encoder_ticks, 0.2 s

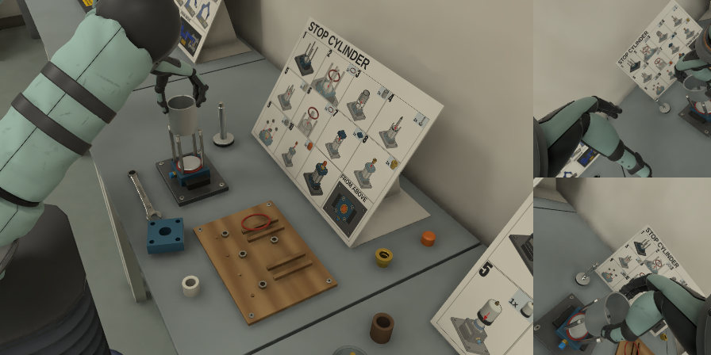R joints 140 25 -99 101 110 -84 131, 463 100 186, 0 -1 -100, 100 0 0, 49, tips 13 8 104, 20 70 105, 5 70 105. L joints 90 101 -33 130 132 -108 92, 415 277 313, 0 0 -100, -100 0 0, 81, tips 13 10 103, 18 -89 104, 3 -90 105. Torso joints 166. Camera 221 -711 687, 36 68 -64, 88 -47 0
3637,2338,921,3198,3299,1091,3533,49,13,8,104,20,70,105,5,70,105,3068,3202,1668,3525,3554,814,3093,81,13,10,103,18,-89,104,3,-90,105,166

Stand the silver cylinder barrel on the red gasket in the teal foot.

3619,2323,906,3207,3265,1105,3558,35,14,25,103,19,60,104,5,61,103,3068,3202,1668,3525,3554,814,3093,81,13,10,103,18,-89,104,3,-90,105,166
